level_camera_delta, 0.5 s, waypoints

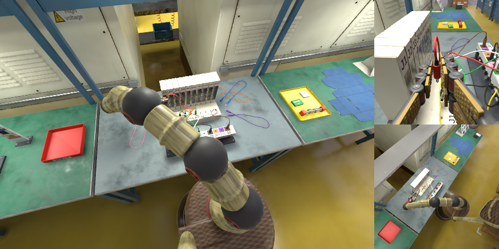R -128 674 564, 92 25 32, 33 -1 -94, 12. Base. Camera 921, 0 86 52, 100 -1 0

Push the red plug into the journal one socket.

R500620495503507496495 B500500500
